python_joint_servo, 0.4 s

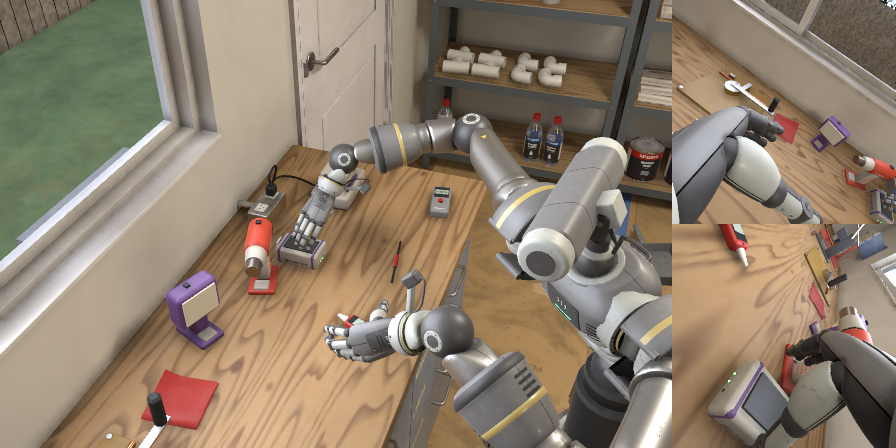R joints 98 107 -85 92 125 -50 -80, 489 -590 81, 22 -22 -95, 71 70 0, 81, tips 13 -18 100, 18 93 103, 3 97 101, -11 97 98, -24 94 81. L joints 118 37 -65 107 -92 58 -79, 622 -44 351, -18 -87 -46, -96 5 27, 81, tips 13 10 103, 18 -89 104, 3 -89 105, -11 -90 102, -24 -88 86. Torso joints 171. Camera 954 702 1179, -30 -73 -61, -92 39 -3
right.servo_j([1.707, 1.862, -1.481, 1.606, 2.187, -0.873, -1.388])
right.gripper.move(0.081)
right.move_thumb(0.013, -0.018, 0.100)
right.move_index(0.018, 0.093, 0.103)
right.move_middle(0.003, 0.097, 0.101)
right.move_ring(-0.011, 0.097, 0.098)
right.move_little(-0.024, 0.094, 0.081)
left.servo_j([2.051, 0.653, -1.142, 1.871, -1.610, 1.019, -1.382])
left.gripper.move(0.081)
left.move_thumb(0.013, 0.010, 0.103)
left.move_index(0.018, -0.089, 0.104)
left.move_middle(0.003, -0.089, 0.105)
left.move_ring(-0.011, -0.090, 0.102)
left.move_little(-0.024, -0.088, 0.086)
torso.move(0.171)

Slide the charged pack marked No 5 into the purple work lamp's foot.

right.servo_j([1.706, 1.853, -1.495, 1.594, 2.195, -0.862, -1.402])
right.move_thumb(0.013, -0.019, 0.099)
right.move_index(0.017, 0.096, 0.101)
right.move_middle(0.003, 0.096, 0.102)
right.move_little(-0.024, 0.095, 0.081)
